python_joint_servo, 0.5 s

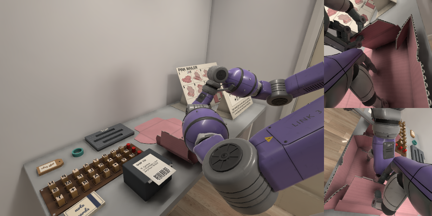R joints 67 14 -46 89 49 -87 -25, 500 0 90, 0 -24 -97, 29 93 -23, 0, tips 16 32 107, 20 49 108, 6 45 62, -10 44 56. L joints 62 38 -60 97 51 -50 -12, 501 74 16, 13 6 -99, -52 86 -1, 48, tips 9 -1 124, 13 -86 125, 6 -44 73, -10 -41 64. Torso joints 461. Base. Camera 177 614 449, 62 -68 -39, -73 -68 1
right.servo_j([1.172, 0.248, -0.807, 1.555, 0.854, -1.523, -0.440])
right.gripper.move(0.000)
right.move_thumb(0.016, 0.032, 0.107)
right.move_index(0.020, 0.049, 0.108)
right.move_middle(0.006, 0.045, 0.062)
right.move_ring(-0.010, 0.044, 0.056)
left.servo_j([1.077, 0.655, -1.052, 1.694, 0.893, -0.879, -0.208])
left.gripper.move(0.048)
left.move_thumb(0.009, -0.001, 0.124)
left.move_index(0.013, -0.086, 0.125)
left.move_middle(0.006, -0.044, 0.073)
left.move_ring(-0.010, -0.041, 0.064)
torso.move(0.461)
base.move(0.000, 0.000, 0.000)

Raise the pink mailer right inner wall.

right.servo_j([1.149, 0.335, -0.748, 1.619, 0.912, -1.525, -0.476])
right.gripper.move(0.002)
right.move_thumb(0.017, 0.031, 0.108)
right.move_index(0.020, 0.050, 0.108)
right.move_middle(0.006, 0.045, 0.063)
right.move_ring(-0.010, 0.043, 0.056)
left.servo_j([1.068, 0.645, -1.063, 1.666, 0.899, -0.870, -0.221])
left.gripper.move(0.052)
left.move_thumb(0.015, -0.001, 0.124)
left.move_index(0.015, -0.092, 0.125)
torso.move(0.460)
